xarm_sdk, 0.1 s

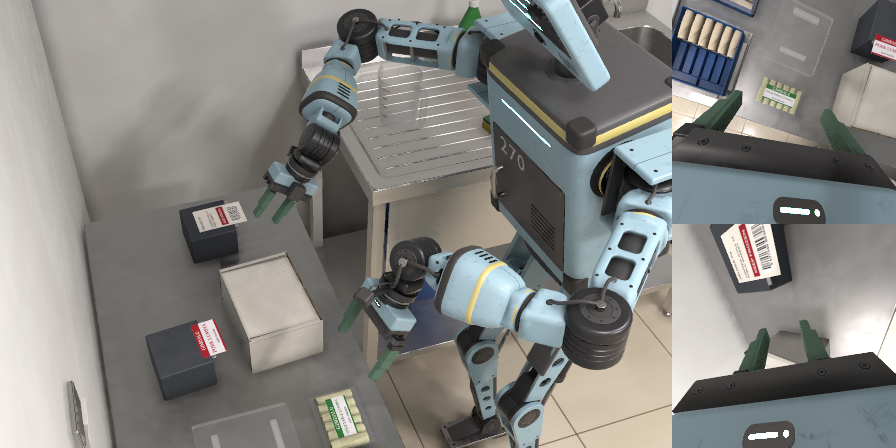R 568 -274 134, 61 0 -79, -79 1 -61, 43. L 556 213 204, 49 4 -87, 7 -100 -1, 110. Base. Camera 952 1049 1329, -29 -69 -67, -92 38 0
right.set_servo_cartesian([568.2, -274.1, 134.1, -142.4, 0.2, -90.5])
right.set_gripper_position(334)
left.set_servo_cartesian([556.0, 213.4, 203.9, -179.6, -29.5, 3.7])
left.set_gripper_position(846)
base.move(0.0, 0.0, 0.0)

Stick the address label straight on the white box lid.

right.set_servo_cartesian([572.6, -329.4, 133.2, -138.5, 0.0, -90.5])
left.set_servo_cartesian([556.0, 213.3, 204.1, -179.6, -29.5, 3.7])
